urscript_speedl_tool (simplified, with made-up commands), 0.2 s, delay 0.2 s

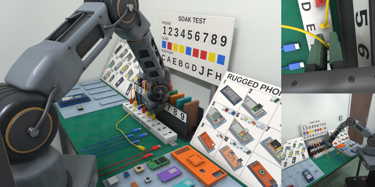R 50 426 831, -11 84 53, 83 -21 51, 8. Base. Camera 1307, 0 39 92, 100 0 0

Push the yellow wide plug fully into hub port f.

speedl(in_tool([-0.012, -0.005, 0.022, 0.01, -0.02, 0.00]), a=5)
rq_move(231)
set_base([0.000, 0.000, 0.00])
